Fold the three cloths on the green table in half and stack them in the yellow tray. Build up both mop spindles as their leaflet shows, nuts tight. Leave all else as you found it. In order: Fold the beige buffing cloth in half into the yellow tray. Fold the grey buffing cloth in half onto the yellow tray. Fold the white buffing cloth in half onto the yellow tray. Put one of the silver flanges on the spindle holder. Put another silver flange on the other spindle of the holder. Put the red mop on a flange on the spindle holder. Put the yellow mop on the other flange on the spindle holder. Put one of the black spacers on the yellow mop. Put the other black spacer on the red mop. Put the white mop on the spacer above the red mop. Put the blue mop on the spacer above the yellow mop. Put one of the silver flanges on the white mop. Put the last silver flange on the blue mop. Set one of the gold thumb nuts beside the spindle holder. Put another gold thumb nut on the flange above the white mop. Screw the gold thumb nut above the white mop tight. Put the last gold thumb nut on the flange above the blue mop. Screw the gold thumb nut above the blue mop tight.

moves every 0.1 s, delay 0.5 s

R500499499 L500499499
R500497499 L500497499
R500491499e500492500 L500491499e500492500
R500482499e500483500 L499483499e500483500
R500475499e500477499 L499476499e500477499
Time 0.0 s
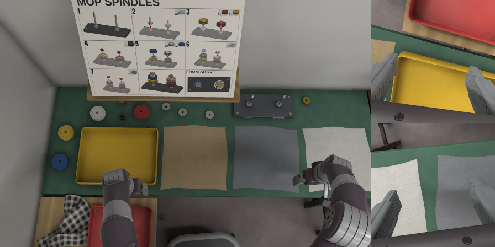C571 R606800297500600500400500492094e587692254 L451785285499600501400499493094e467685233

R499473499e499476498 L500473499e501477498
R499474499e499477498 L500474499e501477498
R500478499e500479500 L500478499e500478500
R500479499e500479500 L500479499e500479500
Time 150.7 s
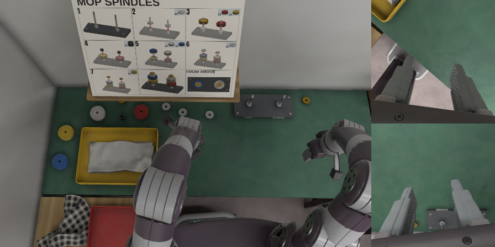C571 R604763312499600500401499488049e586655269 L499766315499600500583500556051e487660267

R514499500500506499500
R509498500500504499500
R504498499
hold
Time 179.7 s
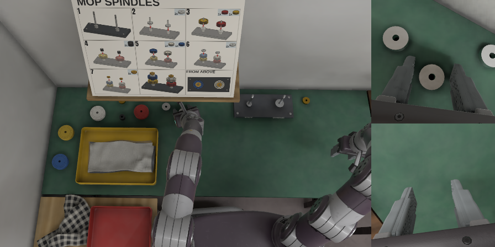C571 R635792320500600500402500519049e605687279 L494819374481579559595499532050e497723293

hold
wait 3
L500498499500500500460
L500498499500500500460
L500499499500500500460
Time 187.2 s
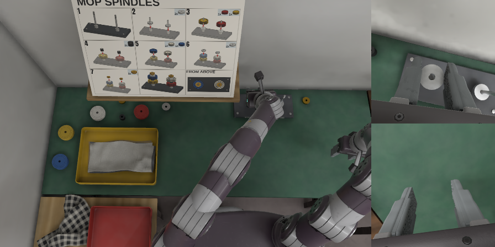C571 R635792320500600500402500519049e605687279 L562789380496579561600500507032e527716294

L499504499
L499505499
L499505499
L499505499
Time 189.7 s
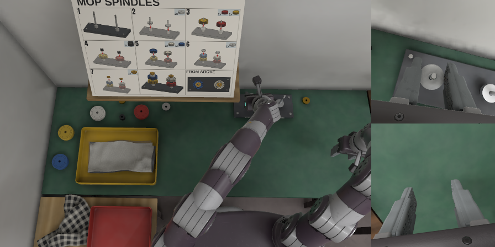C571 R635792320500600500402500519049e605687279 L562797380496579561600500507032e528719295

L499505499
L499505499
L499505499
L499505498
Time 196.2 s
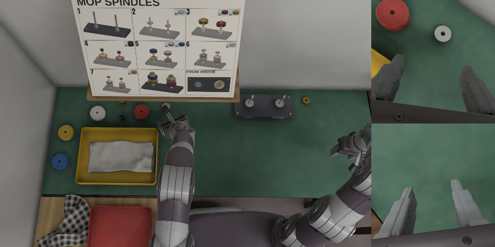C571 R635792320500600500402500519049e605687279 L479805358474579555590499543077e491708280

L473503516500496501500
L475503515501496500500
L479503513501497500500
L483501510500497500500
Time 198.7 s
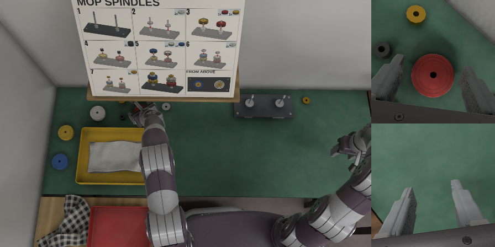C571 R635792320500600500402500519049e605687279 L451816373466579551583500556077e479720296

hold
L499499499500500500460
L499499499500500500460
L500500499500500500460
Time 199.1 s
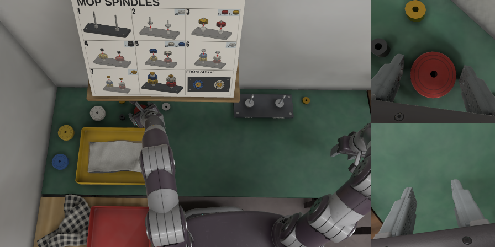C571 R635792320500600500402500519049e605687279 L451818373466579551583500556077e479722296

L500500499500500499490
L500500499500500499490
L500500499500500500490
hold
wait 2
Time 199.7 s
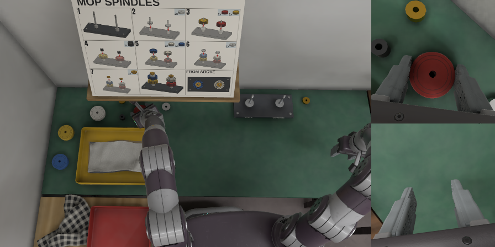C571 R635792320500600500402500519049e605687279 L451818373465579551583500556059e479722296

hold
L500498499
L500497498
L500493498
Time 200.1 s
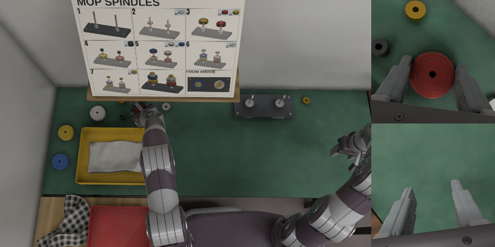C571 R635792320500600500402500519049e605687279 L451818373465579551583500556058e479722296

L501490497
L504488496
L508488494500501500500
L513487493500502500500
L518488491500504500500
L525489490500505500500
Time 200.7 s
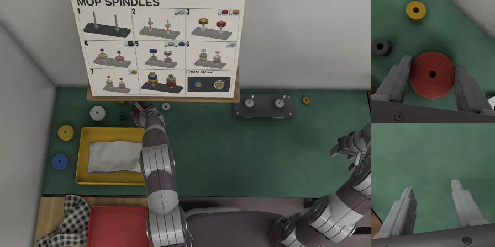C571 R635792320500600500402500519049e605687279 L452816372466579551583500556058e480720295

L530490489500506500500
L533491488499507499500
L535492489499507499500
L538493490500507499500
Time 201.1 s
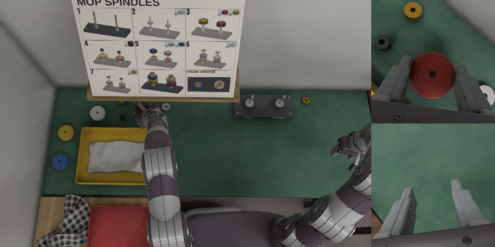C571 R635792320500600500402500519049e605687279 L456811370467579552584500554058e481716293

L540493491500508500500
L542494492500508500500
L544496494500508499500
L545497496500508499500
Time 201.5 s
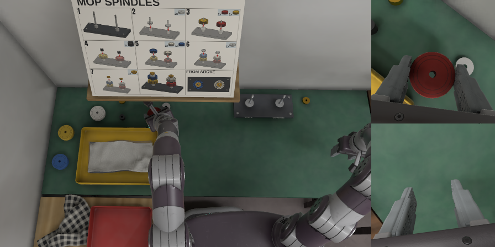C571 R635792320500600500402500519049e605687279 L471807365472579555589500545058e488711286

L547497497500508500500
L547498496500508500500
L547498496500509499500
L547497497500509499500
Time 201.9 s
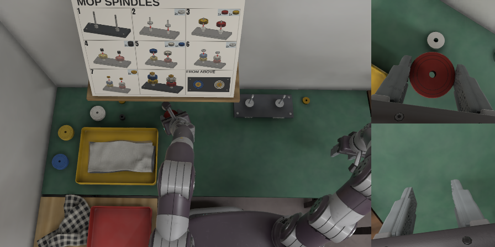C571 R635792320500600500402500519049e605687279 L486805362477579557593500537058e493709283

L548497497500508499500
L547497497500508499500
L546497497500508499500
L545495497500508500500
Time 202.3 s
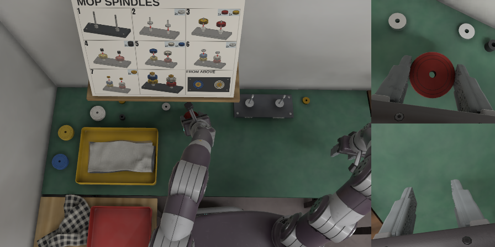C571 R635792320500600500402500519049e605687279 L505804361483579559597501526058e500708281

L545494498500507500500
L543492499500506499500
L541491500500505499500
L540489500500505499500
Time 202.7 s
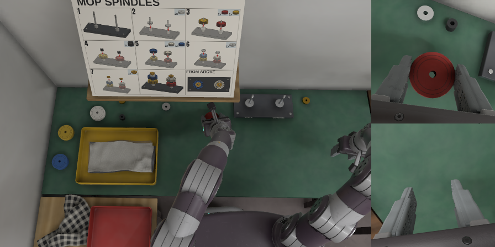C571 R635792320500600500402500519049e605687279 L526803359491579561599500514058e508708282

L539489501500505500500
L538488502501505500500
L537487504501505499500
L535486505500505499500
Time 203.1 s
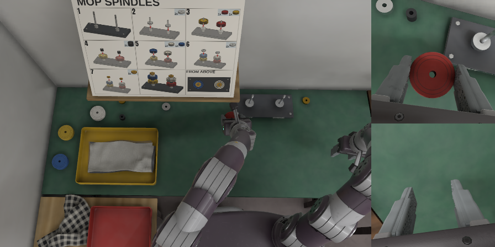C571 R635792320500600500402500519049e605687279 L544801359497579561600500505058e516708282

L534486506500506499500
L532486507500507499500
L531486508500507499500
L529486510501507500500
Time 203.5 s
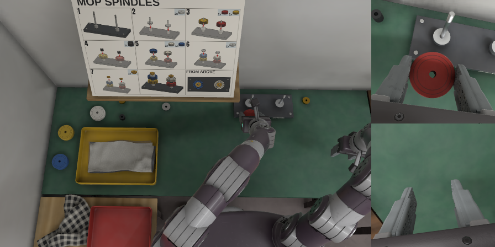C571 R635792320500600500402500519049e605687279 L563796360501579561600500498058e525708283

L527487512501506500500
L524489514501505499500
L520492515500504499500
L515495517
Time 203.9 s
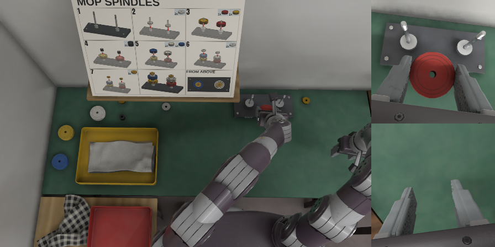C571 R635792320500600500402500519049e605687279 L575791362506579561599500490058e529710284

L511497519
L507499518
L505500515
L503500511
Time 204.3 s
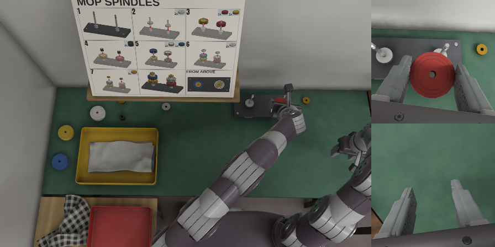C571 R635792320500600500402500519049e605687279 L587786368511579560598500482058e534714287

L501500507
L500500503
L499500501
hold
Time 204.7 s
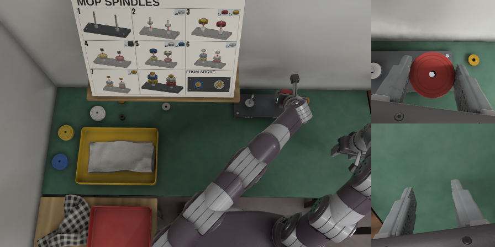C571 R635792320500600500402500519049e605687279 L592786376511580559598500481058e538723293

hold
hold
hold
L500499499
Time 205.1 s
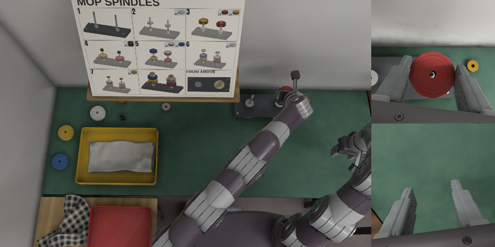C571 R635792320500600500402500519049e605687279 L592786378512579560598500481058e539725295

L500500499
hold
L499501499
L499502499
L499502499
L499502499
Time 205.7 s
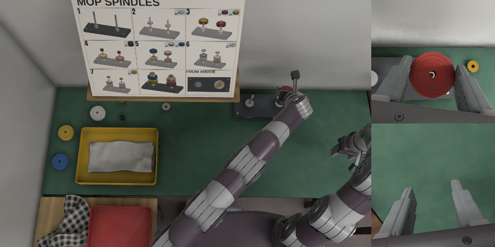C571 R635792320500600500402500519049e605687279 L592787378512579560598500481058e539726295

L499502499
L499502499
L499501498
L499501498
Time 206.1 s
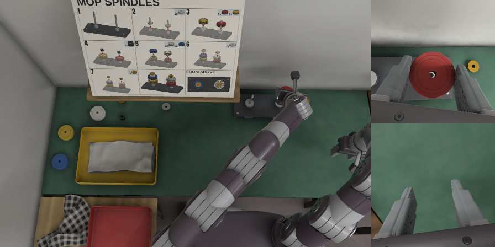C571 R635792320500600500402500519049e605687279 L592788379512579560598500481058e539726295

L499502499
L499503499
L499504499
L499504499
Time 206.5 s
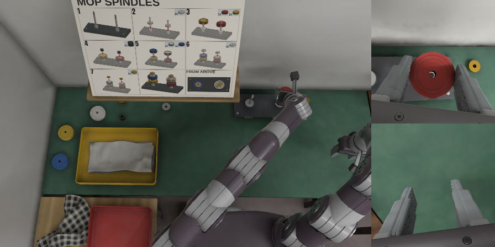C571 R635792320500600500402500519049e605687279 L592789379512579560598500481058e539727295

L499505499
L499504499
L499504498
L499504498
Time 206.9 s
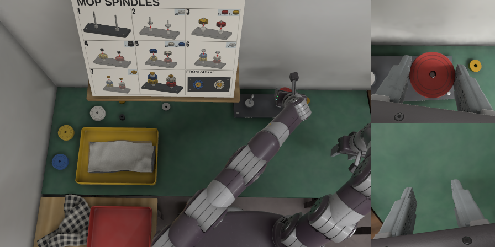C571 R635792320500600500402500519049e605687279 L592790379512579560598500481058e539727295

L499505499
L499505499
L498505499
L498505498
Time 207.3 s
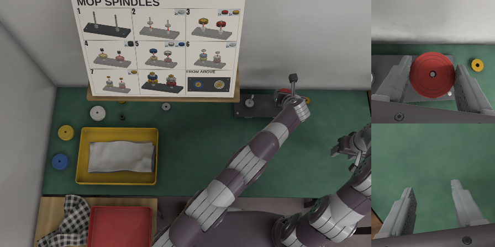C571 R635792320500600500402500519049e605687279 L592793379512579560598500481058e539729296

L499504499
L499504499
L499505499
L499505498
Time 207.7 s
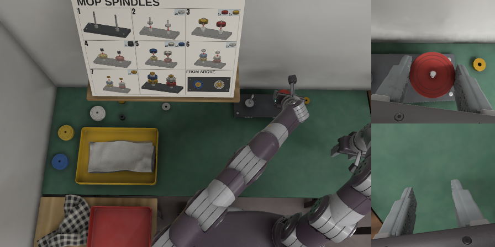C571 R635792320500600500402500519049e605687279 L592796379512579560598500481058e540730296

L499504498
L499504498
L499505499
L499505499
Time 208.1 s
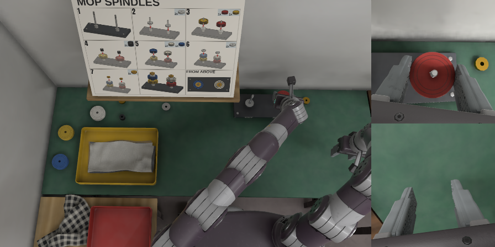C571 R635792320500600500402500519049e605687279 L592798379512579560598500481058e540731296

L499504499
L499505498
L499505498
L499505499
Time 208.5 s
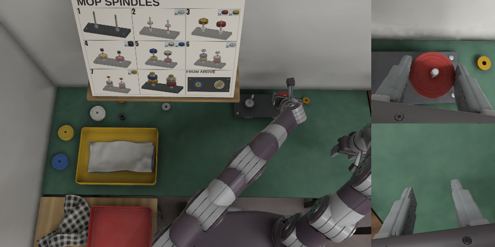C571 R635792320500600500402500519049e605687279 L592800379512579560598500481058e540732296

L499497499
hold
hold
hold
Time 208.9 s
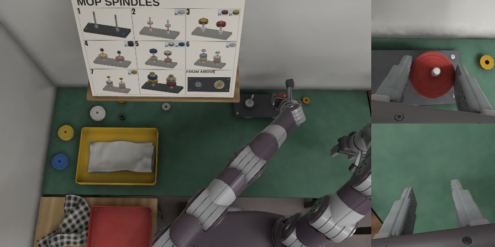C571 R635792320500600500402500519049e605687279 L592803379512579560598500481058e541733297

hold
hold
hold
L499500499
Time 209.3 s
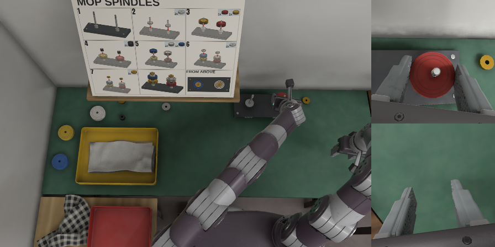C571 R635792320500600500402500519049e605687279 L592803379512579560598500481058e540733297

L499502499
L499503499
L499504499
L499504499
L499504499
L499504499
L499504499
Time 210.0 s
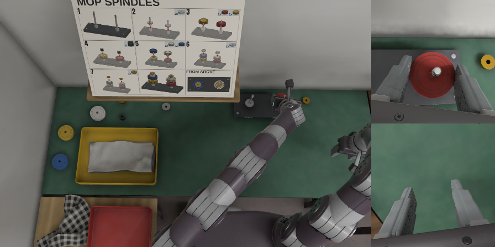C571 R635792320500600500402500519049e605687279 L592804379512579560598500481058e541734297

L499503499
L499502499
L499501498
L499501498
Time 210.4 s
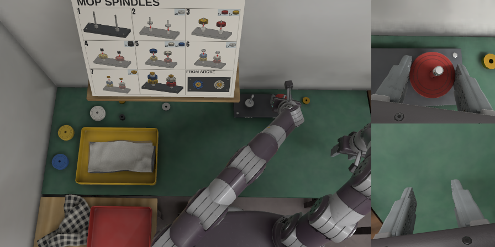C571 R635792320500600500402500519049e605687279 L592806379512579560598500481058e541735297

L499501499
L499502499
L499503499
L499504499
